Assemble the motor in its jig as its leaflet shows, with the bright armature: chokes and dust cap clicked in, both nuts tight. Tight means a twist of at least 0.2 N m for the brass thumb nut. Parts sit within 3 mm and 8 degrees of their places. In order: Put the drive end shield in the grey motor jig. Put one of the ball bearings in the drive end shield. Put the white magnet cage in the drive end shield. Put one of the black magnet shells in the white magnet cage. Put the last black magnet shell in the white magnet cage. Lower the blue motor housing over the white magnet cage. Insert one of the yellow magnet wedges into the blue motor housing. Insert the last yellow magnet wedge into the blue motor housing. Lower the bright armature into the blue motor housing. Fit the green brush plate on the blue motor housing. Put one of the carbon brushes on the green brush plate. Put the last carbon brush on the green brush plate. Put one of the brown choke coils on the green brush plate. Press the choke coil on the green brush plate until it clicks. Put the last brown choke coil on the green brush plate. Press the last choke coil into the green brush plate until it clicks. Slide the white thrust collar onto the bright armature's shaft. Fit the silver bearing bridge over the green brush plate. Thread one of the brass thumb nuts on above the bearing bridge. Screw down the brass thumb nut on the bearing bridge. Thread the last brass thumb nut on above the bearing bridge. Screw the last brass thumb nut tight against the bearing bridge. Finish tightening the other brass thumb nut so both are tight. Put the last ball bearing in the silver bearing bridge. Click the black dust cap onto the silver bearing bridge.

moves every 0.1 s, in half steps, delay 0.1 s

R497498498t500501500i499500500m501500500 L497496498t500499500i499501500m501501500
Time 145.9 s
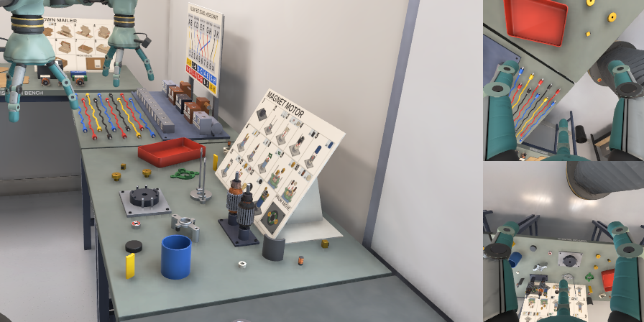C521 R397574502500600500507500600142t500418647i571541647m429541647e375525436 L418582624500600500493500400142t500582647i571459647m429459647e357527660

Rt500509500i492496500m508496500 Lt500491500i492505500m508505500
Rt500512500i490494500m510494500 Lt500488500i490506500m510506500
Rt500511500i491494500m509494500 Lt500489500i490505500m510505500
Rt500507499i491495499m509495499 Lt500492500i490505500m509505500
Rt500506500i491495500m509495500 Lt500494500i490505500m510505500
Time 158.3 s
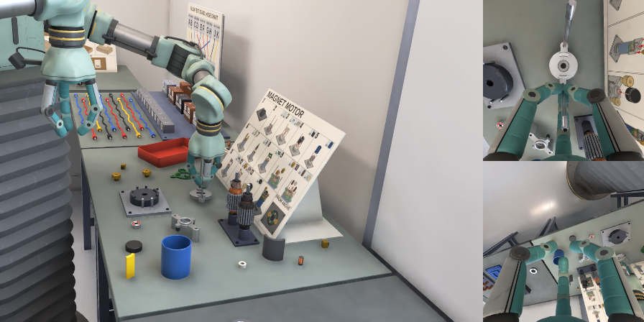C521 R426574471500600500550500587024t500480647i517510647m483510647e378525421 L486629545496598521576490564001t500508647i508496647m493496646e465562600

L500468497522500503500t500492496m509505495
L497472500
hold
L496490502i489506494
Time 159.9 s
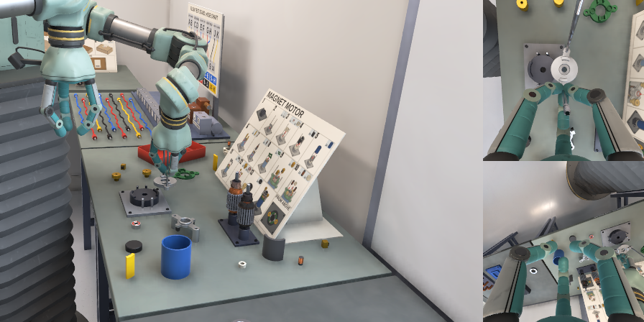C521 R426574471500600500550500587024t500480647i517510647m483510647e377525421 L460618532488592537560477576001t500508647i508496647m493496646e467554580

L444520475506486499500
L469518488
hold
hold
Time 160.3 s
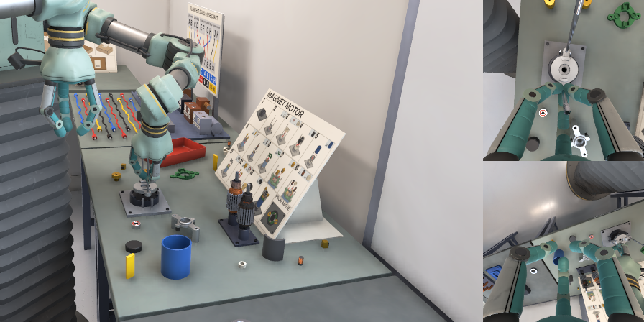C521 R426574471500600500550500587024t500480647i517510647m483510647e377525421 L453621529486591539556475579001t500508647i508496647m493496646e466556575

L497498500
hold
hold
hold
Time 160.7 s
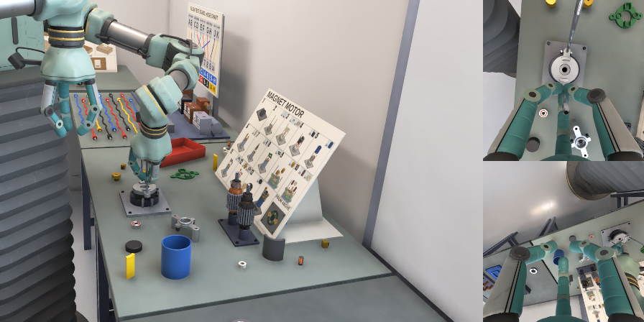C521 R426574471500600500550500587024t500480647i517510647m483510647e377525421 L452621528486591539555475579001t500508647i508496647m493496646e466557575

hold
L500498503
hold
hold
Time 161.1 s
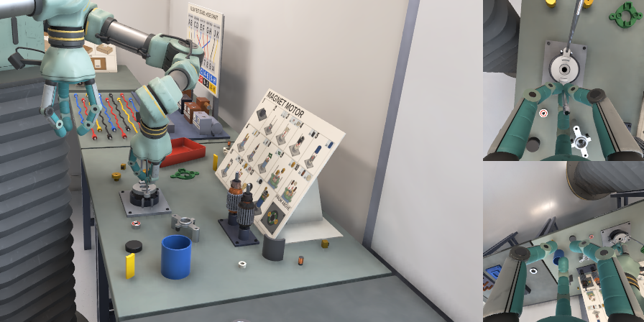C521 R426574471500600500550500587024t500480647i517510647m483510647e377525421 L453621528486591539556475579001t500508647i508496647m493496646e466557575

hold
hold
L499498502500500503500i488506492m507505496
L499500502502498504500
L500502500504498505500
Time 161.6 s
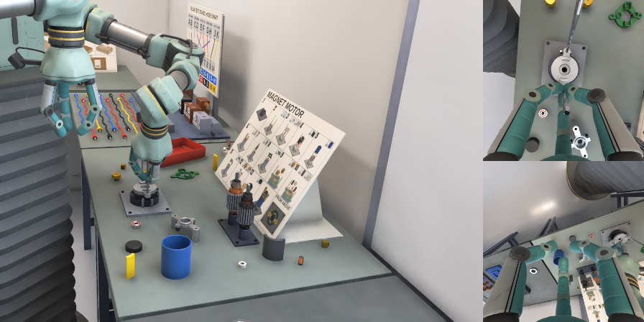C521 R426574471500600500550500587024t500480647i517510647m483510647e377525421 L453621529486591539556475579000t500508647i508496647m493496646e466557575

L500506500
L499506502
L499508502500500500500
L499508502
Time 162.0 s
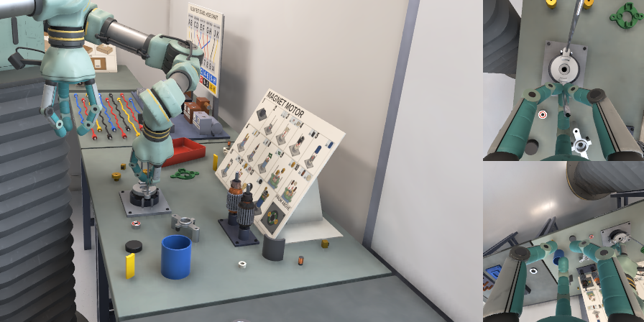C521 R426574471500600500550500587024t500480647i517510647m483510647e377525421 L453623529483590540556475579000t500508647i507496647m493496646e466558574

L499508502
hold
L497500500
hold
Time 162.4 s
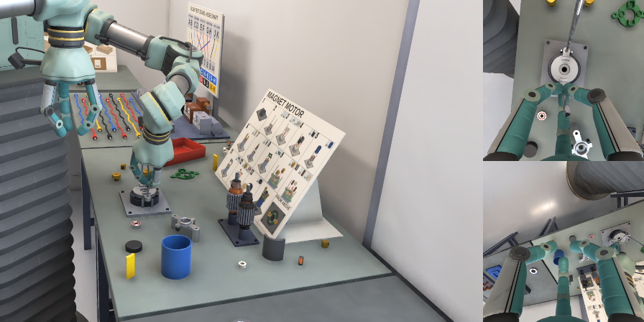C521 R426574471500600500550500587024t500480647i517510647m483510647e377525421 L453624529483590540555475579000t500508647i507496647m493496646e465559575

Lt501491495i489507493
hold
hold
Lt500496498i494503497m503502499
Lt500500501i500499500m501500500
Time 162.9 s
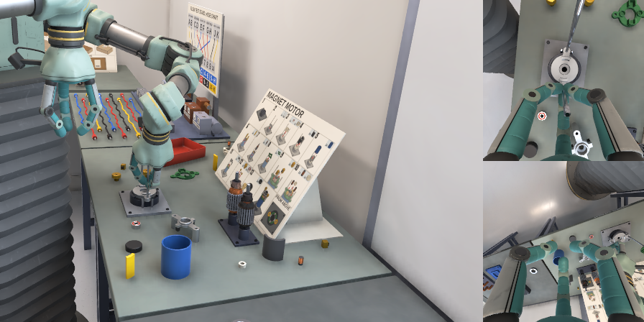C521 R426574471500600500550500587024t500480647i517510647m483510647e377525421 L453624529483590540555475579001t500508647i508496647m493496646e465559575

Lt500501500i501499500m499499500
Lt500502499i502499499m498499499
Lt500503499i503499500m496498500
Lt500506499i505497499m494497500
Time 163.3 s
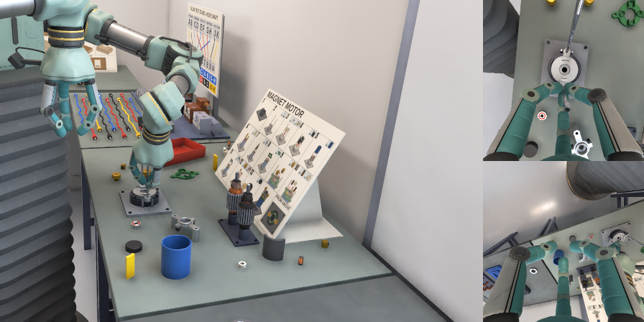C521 R426574471500600500550500587024t500480647i517510647m483510647e377525421 L453624529483590540555475579005t500510647i509494647m492495646e465559574

Li503498500m496498501
Lt500503500
hold
hold
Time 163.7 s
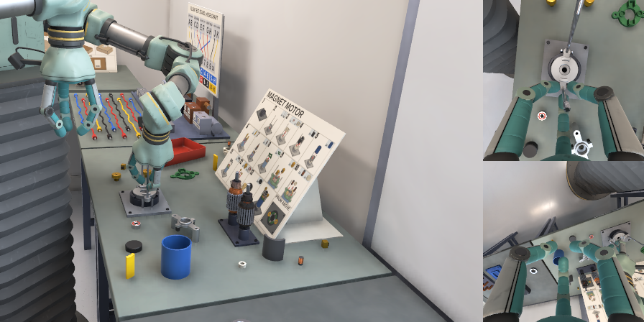C521 R426574471500600500550500587024t500480647i517510647m483510647e377525421 L453624529483590540555475579015t500516647i513492647m487492647e465559574

L498490503
L498476503
L499446502
L497412500
L499384504
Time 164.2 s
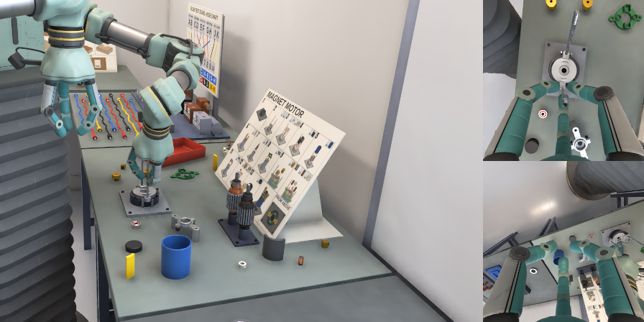C521 R426574471500600500550500587024t500480647i517510647m483510647e377525421 L453617529484590540555475579015t500516647i513492647m487492647e467554575

L501370508498498499500
L512380528497496498500t500507500i507496500m493496500
L528406554495492494500
L543438584491488491500
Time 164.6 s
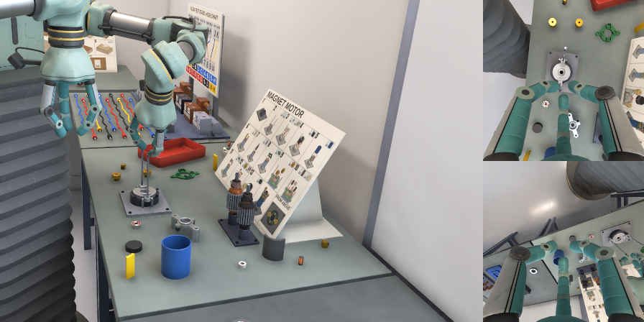C521 R426574471500600500550500587024t500480647i517510647m483510647e377525421 L454600531484591538554476580022t500519647i516491646m484491647e469544577

L558466609489486488500
L565484624488484486500
L570494630488482486500
L570496630488482486500
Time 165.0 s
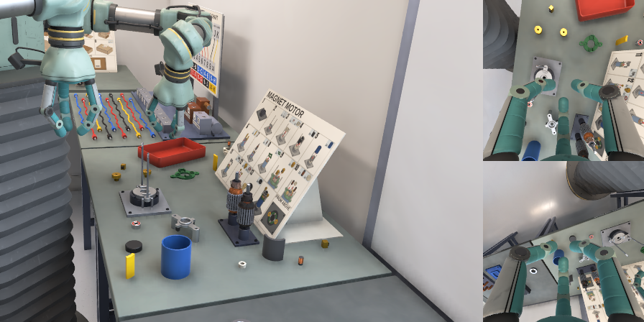C521 R426574471500600500550500587024t500480647i517510647m483510647e377525421 L466595550488595530545478587030t500523647i520488647m480488647e469537603

L570496630485482487500
L570496630485482487500
L569498632485482487500
L569498632486480488500
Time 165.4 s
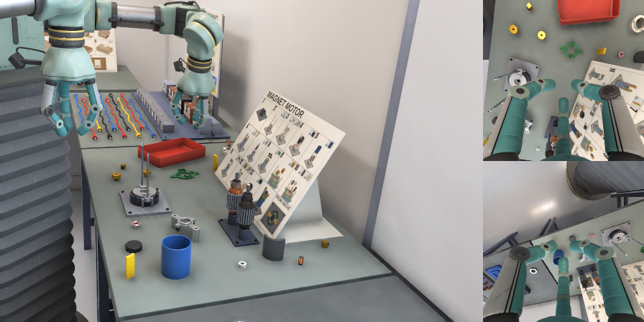C521 R426574471500600500550500587024t500480647i517510647m483510647e377525421 L476595568491597522535483592030t500523647i520488647m480488647e464537621

L570496630486480488500
L568496629486480488500
L568496629485482487500
L568504629484482489500
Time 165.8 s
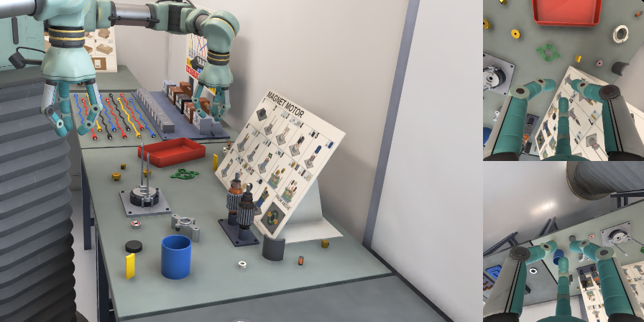C521 R426574471500600500550500587024t500480647i517510647m483510647e377525421 L488595589495599513524489596030t500523647i520488647m480488647e455537639

L567518628485482490500
L564538621485482490500
L559562610487484491500
L553586588489486492500
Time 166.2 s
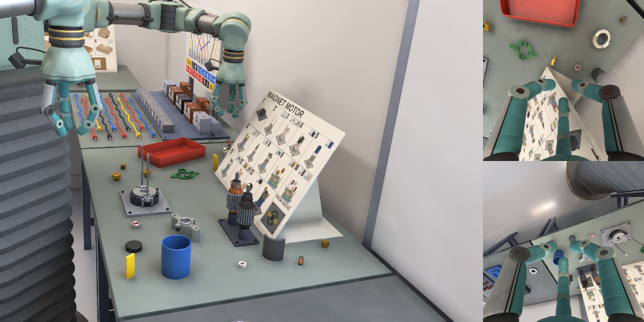C521 R426574471500600500550500587024t500480647i517510647m483510647e377525421 L500599609500600504514497599030t500523647i520488647m480488647e446537651

L545608561490488493500
L537622531
L526628501
L518616485
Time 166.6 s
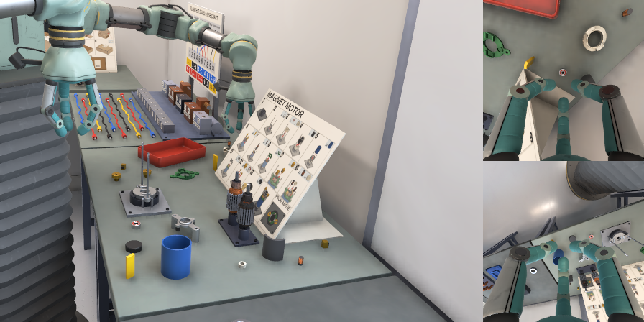C521 R426574471500600500550500587024t500480647i517510647m483510647e377525421 L508617619502600498508502600030t500523647i520488647m480488647e444542652

L508590481
L502556487
L499528492
hold
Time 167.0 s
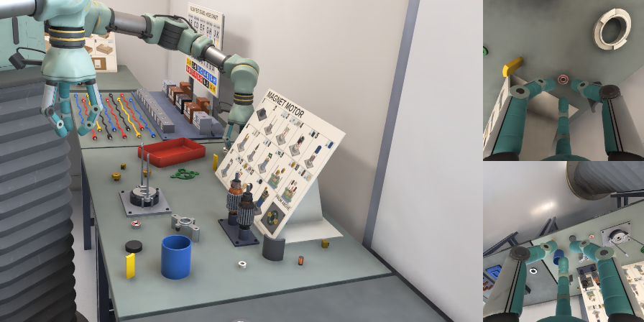C521 R426574471500600500550500587024t500480647i517510647m483510647e377525421 L510631616502600498507502600030t500523647i520488647m480488647e448549647

hold
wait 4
L497494498
hold
hold
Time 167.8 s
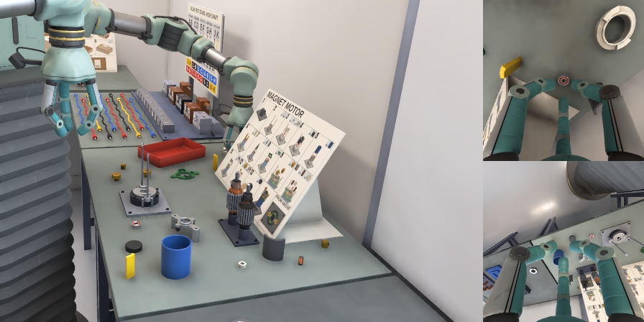C521 R426574471500600500550500587024t500480647i517510647m483510647e377525421 L510632616503600498507502600030t500523647i520488647m480488647e448550646

hold
hold
L497506500
L497518500
L497532500
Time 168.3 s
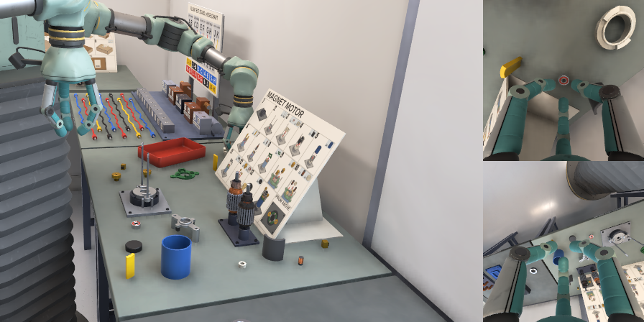C521 R426574471500600500550500587024t500480647i517510647m483510647e377525421 L510633616503600498507502600030t500523647i520488647m480488647e448550646

L497540500
L497536500498498499500
L496528499
L497516498
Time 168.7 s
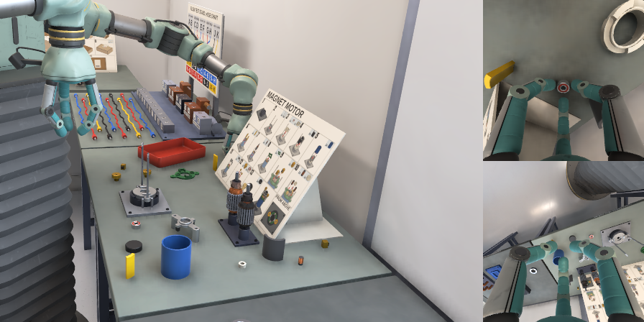C521 R426574471500600500550500587024t500480647i517510647m483510647e377525421 L510640616503600498507502600030t500523647i520488647m480488647e448553644

hold
hold
Lt500496500i496502500m504502500
Lt500495500m505503500
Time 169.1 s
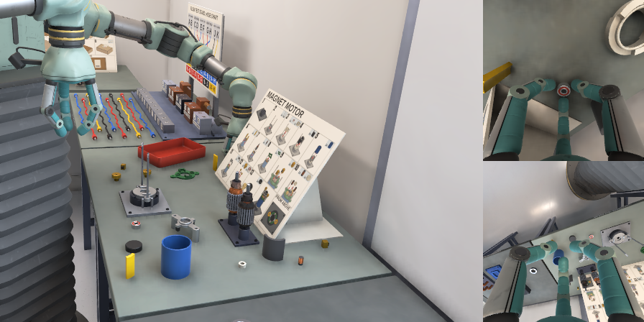C521 R426574471500600500550500587024t500480647i517510647m483510647e377525421 L510641616503600498506502600030t500523647i520488647m480488647e449554644

Lt500495500i496503500m505503500
Lt500495500i496503500m505503500
Lt500495500i496503500m505503500
Lt500499499i498501499m503502498
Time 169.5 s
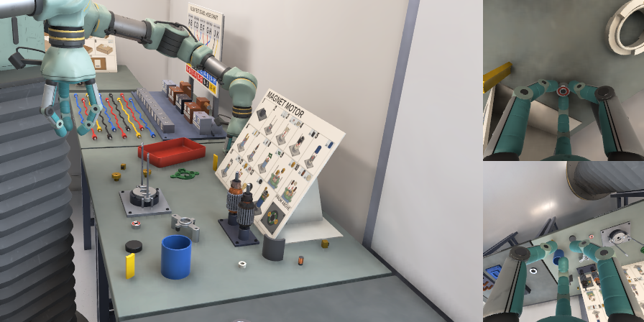C521 R426574471500600500550500587024t500480647i517510647m483510647e377525421 L510641616503600498506502600020t500517647i516491647m485491648e449554644

L497498500t500496498i494503497m507504496
hold
Lt500496498m506503497
L497494500m505503497
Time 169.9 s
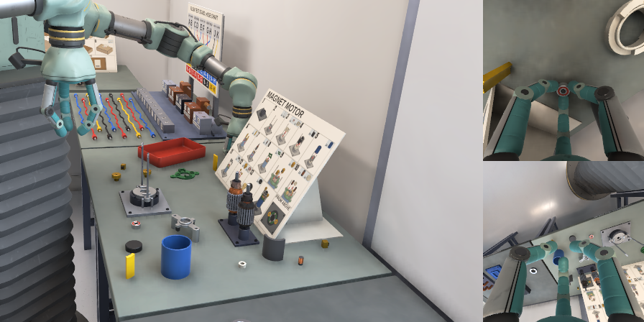C521 R426574471500600500550500587024t500480647i517510647m483510647e377525421 L510641616503600498506502600018t500517647i515491647m486492647e449554644

L497488500
L497482500
L497476498
L497476498
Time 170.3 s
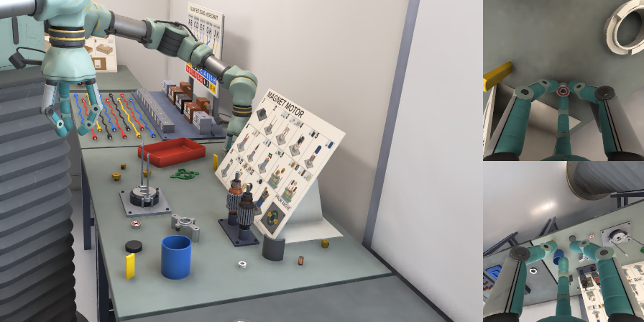C521 R426574471500600500550500587024t500480647i517510647m483510647e377525421 L510640616503600498507502600018t500517646i515491647m486491646e448553645

L497478498
hold
hold
hold
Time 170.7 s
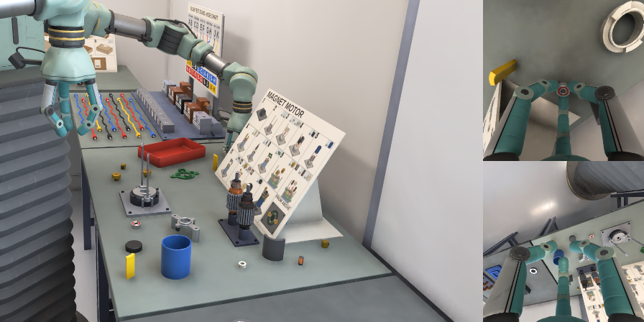C521 R426574471500600500550500587024t500480647i517510647m483510647e377525421 L510637616503600498507502600018t500517646i515491647m486491646e448552645

hold
L496480502
L495462504
L492430504500502500500
L486402502502506501500
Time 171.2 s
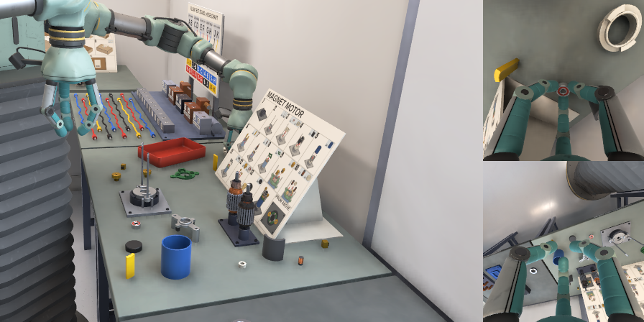C521 R426574471500600500550500587024t500480647i517510647m483510647e377525421 L510634616503600498506502600018t500517646i515491647m486491646e448551646

L475382487500518503500
L462376471499532504500i494503497m504504498
L447386446498548506500
L437402426498562506500
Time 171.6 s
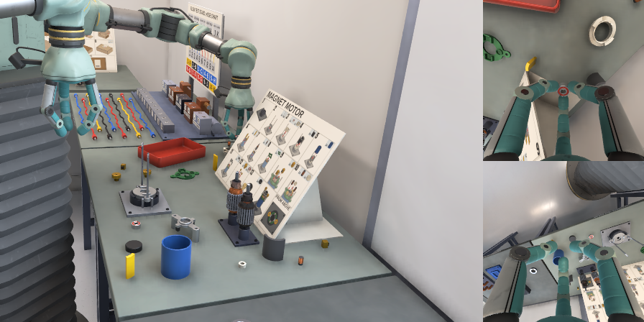C521 R426574471500600500550500587024t500480647i517510647m483510647e377525421 L506616614502600497518502598018t500517646i515492646m485492646e445544650

L428428408497574508500
L422452396494582508500
L419474389493586510500
L416486387491588509500e533498464
